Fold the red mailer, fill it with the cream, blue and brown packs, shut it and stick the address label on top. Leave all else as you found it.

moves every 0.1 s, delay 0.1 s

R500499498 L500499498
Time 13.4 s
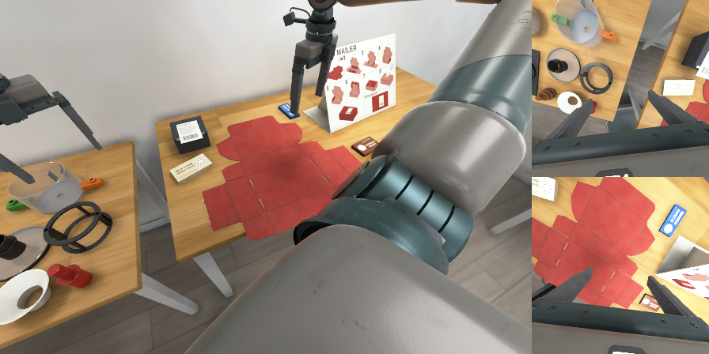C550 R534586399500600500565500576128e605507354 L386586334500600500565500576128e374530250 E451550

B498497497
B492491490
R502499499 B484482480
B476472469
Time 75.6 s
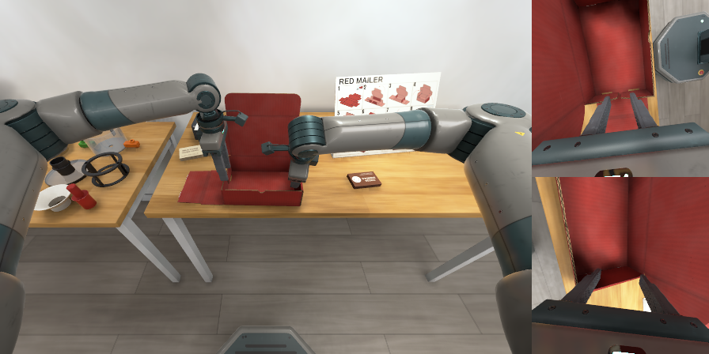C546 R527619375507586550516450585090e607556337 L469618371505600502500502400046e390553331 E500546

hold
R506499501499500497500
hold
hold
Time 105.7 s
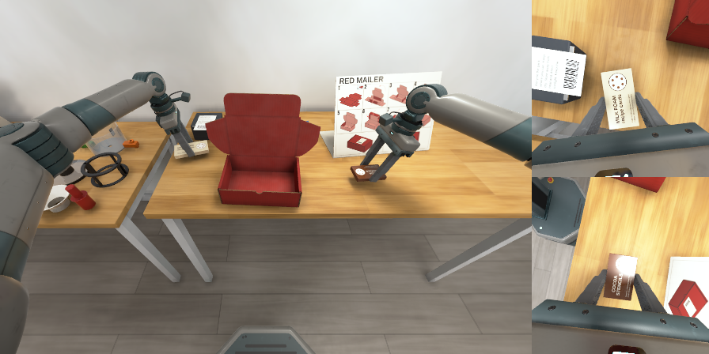C546 R590621378479598499495500600062e647557305 L426626412519598507531501405068e385561326 E500546

R485457491500524500500 L500471480499497500500e485485490
R478463486500525500500 L501471478499493500500
R470472481499525500500 L502474476499487500500
R465481477499525500500 L503475474500481500500
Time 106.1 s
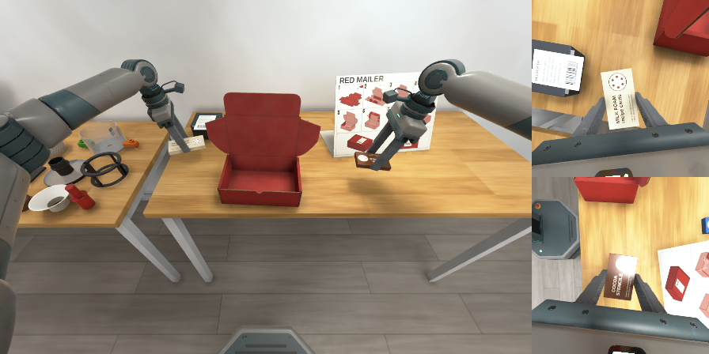C546 R585608376480598505523500597062e648551303 L426617406519598507535500406068e378556322 E500546

R461490475499525501500 L504479473500477499500
R459495475500525501500 L505481471500476499500
R458498476500525501500 L505484469499476499500
R458499477500525500500 L505487468499475500500
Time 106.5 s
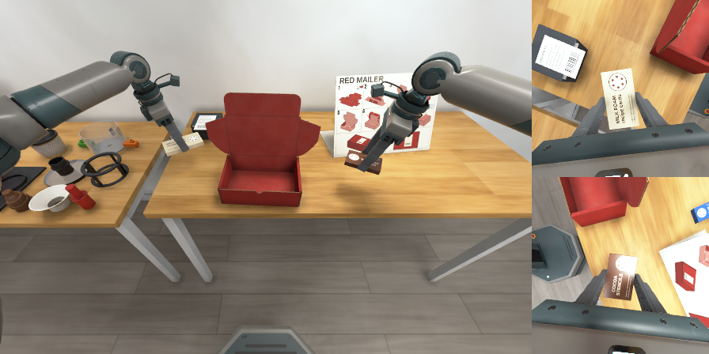C546 R573604368482598510550500587062e647550305 L427610397517598513558501418068e371553316 E500546

R457500481500525500500 L506490467499475500500
R455501485500525500500 L507492466500475500500
R454502490499525501500e472495530 L507494466500475499500e488495488
R453502495499524501500 L507495466500475499500e489495489
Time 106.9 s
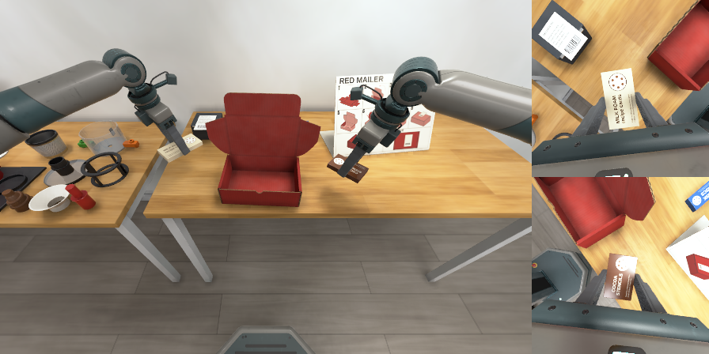C546 R558605362486598515572499569062e640549312 L429607387512598517579501438068e366552311 E500546

R453502501500524501500 L507495466499475499500e491496491
R453503505500524500500 L507495466499475500500e494496493
R454504508500525500500 L507496466499475500500e494496494
R454504510500525500500 L507496466500475500500
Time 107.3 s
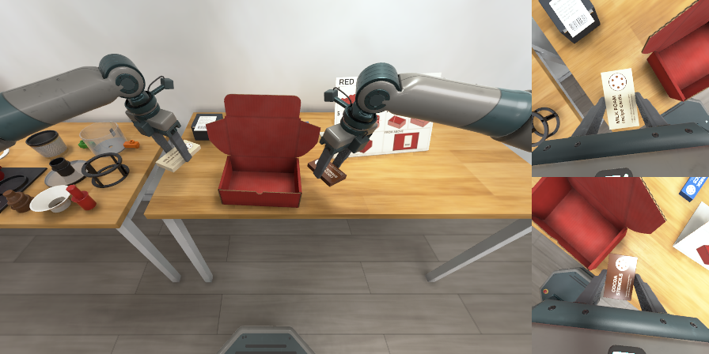C546 R543606363491598518589500547062e627547324 L432606376507598520593500463068e363551308 E500546

R455502511501525501500 L508494466500476500500
R454504511501525501500 L508496467500477500500
R455504511501525501500 L505497476499483500500
R455504512501524500500 L503497487
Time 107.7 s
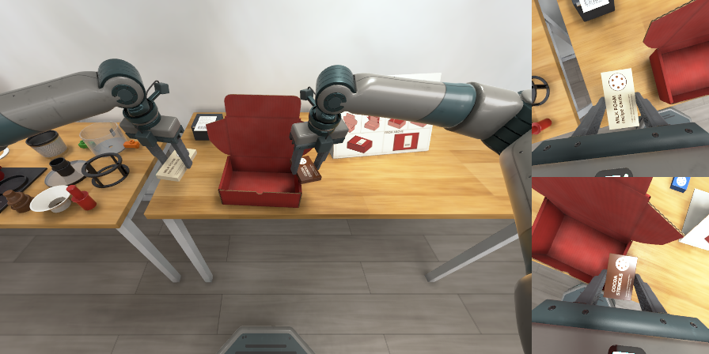C546 R528608366496598520598500519062e611548334 L434606365501598521600501490068e362550306 E500546

R455504512500519500500
R457504511500513500500
R470502507501507500500
R484501503
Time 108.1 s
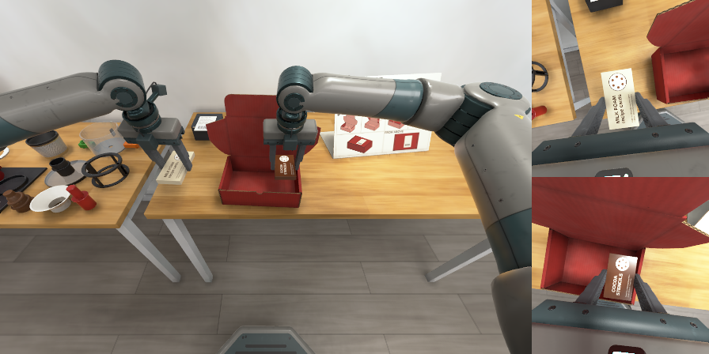C546 R513610370501598520600500498062e595548340 L435606363501598520600500495068e362550306 E500546

R496499500501501501500
hold
hold
hold
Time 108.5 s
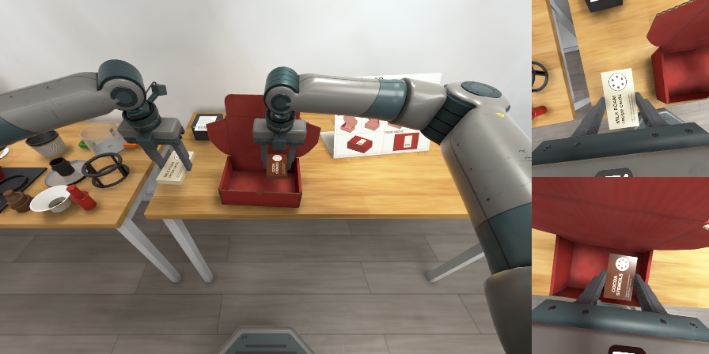C546 R510610371500598521600500496062e594548341 L435605363501598520600500495068e362550307 E500546

R500499499
R500503499
R501521499500501499500
R502542499e498523501
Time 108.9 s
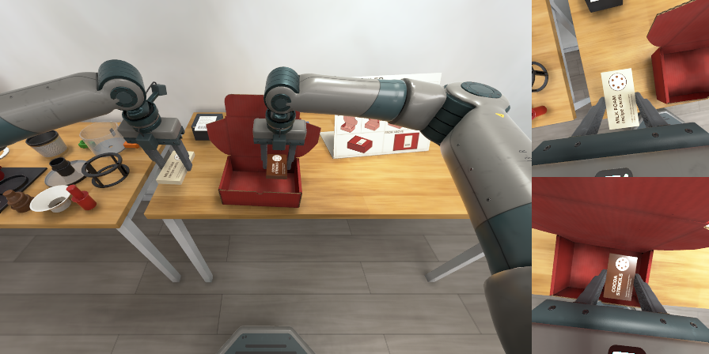C546 R510612371501598520600500496062e593549341 L435605364501598520600500495068e362550307 E500546

R502558499e500533500 L501499499
R502561500e501535499
R502548499
R501532499501500500514
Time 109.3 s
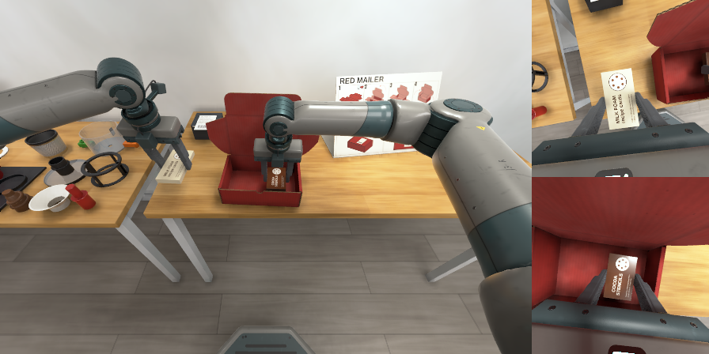C546 R511630371502598520600499496062e593559341 L435605363501598520600500495068e362550306 E500546

R501515499
hold
hold
hold
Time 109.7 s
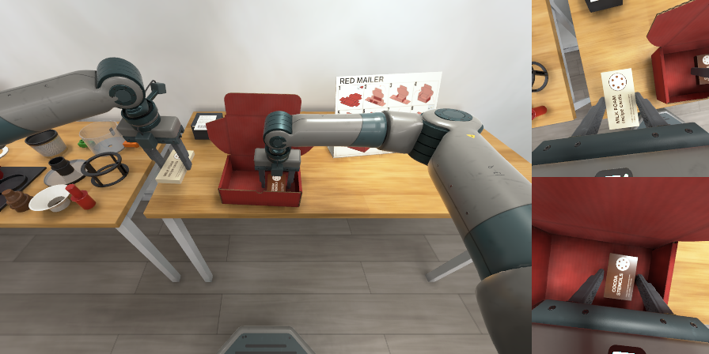C546 R511634371502598521600499496076e593561341 L435605363501598520600500495068e362550306 E500546

hold
hold
hold
R502499499
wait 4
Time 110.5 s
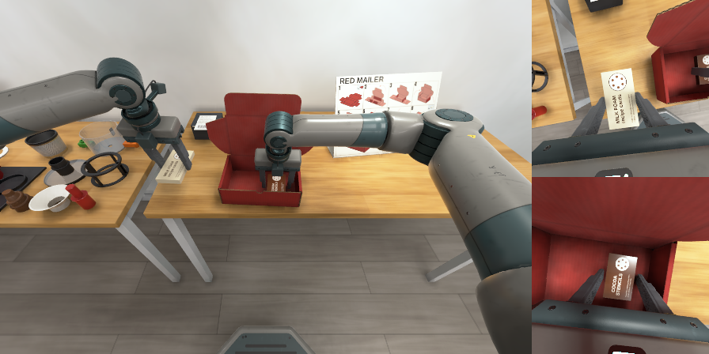C546 R511634371502598521600499496076e593561341 L435605363501598520600500495068e362550306 E500546

R501486499
R501473498500499500500
R501462499499493500500
R501459498498487499500
R501459498497481498500
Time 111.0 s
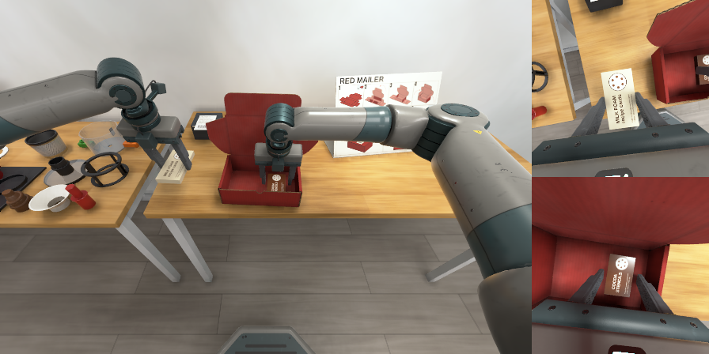C546 R511626371501598520600499499076e594556341 L435605363501598520600500495068e362550306 E500546

R502459497497478498500
R507461495497476498500
R514464492497475498500e515477494
R523471488497475498500
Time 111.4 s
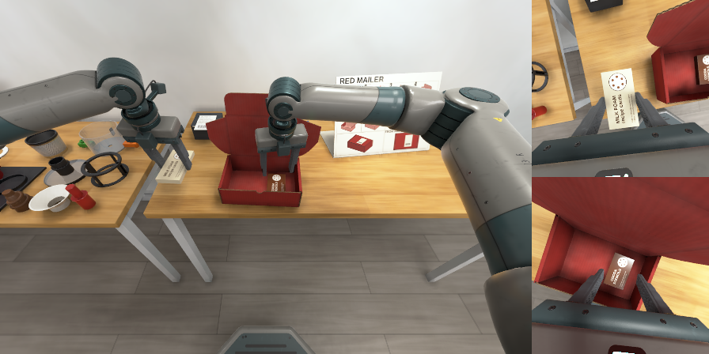C546 R512613370499599517597497524076e597548340 L435605363501598520600500495068e362550306 E500546

R529479484497475497505 L504498499
R534486482497475497500 L518499501
R536491481497475497507 L534501504501500500500e523499524
R537494482497475498500 L547502506e532497532
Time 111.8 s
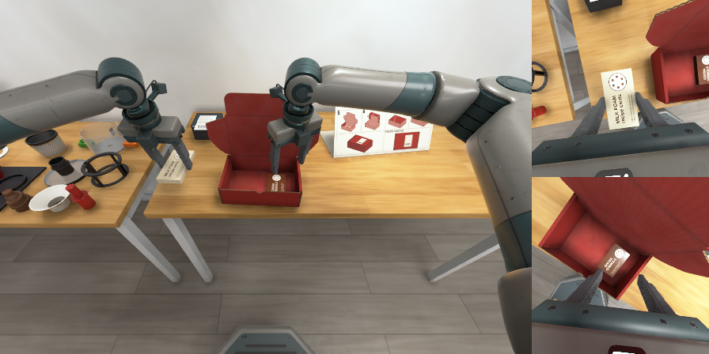C546 R521606365497599514586495551089e607544335 L437605364501598520600500495068e365550310 E500546

R538496481497475498508 L552502506
R538496481497475498500 L552502506
R537495481497475497508 L552503506
R536495481497475497500 L552504506
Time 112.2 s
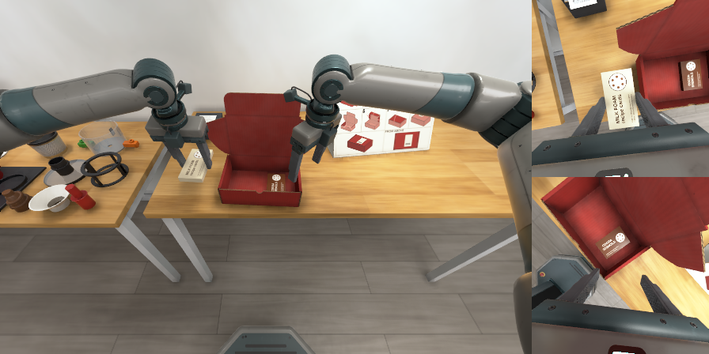C546 R533605360496599509567496574105e619545329 L453606366500598521600501495068e377549321 E500546

R536495481497475497508 L552504507
R536496481497475497500 L552505507
R537496481497476497507 L551505507501499499500
R537496480497476497500e526499479 L551505507e546501522
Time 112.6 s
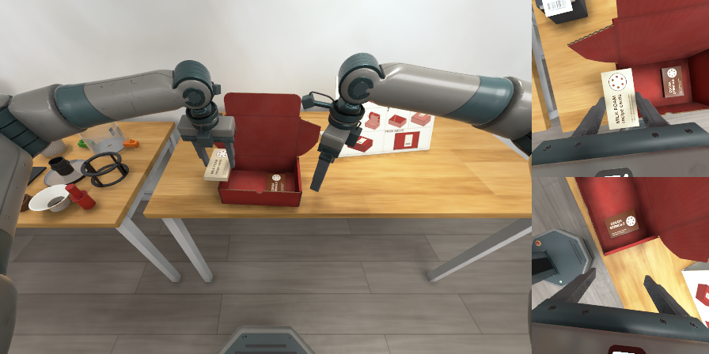C546 R545603354497600505543496590120e628545322 L471608369500598521600501495068e392550331 E500546

R536495481497475497508e526499478 L548504507
R536495480497475497500e524499478 L535502505
R534496482497476497500e522500479 L519501502
R524497486498483498500
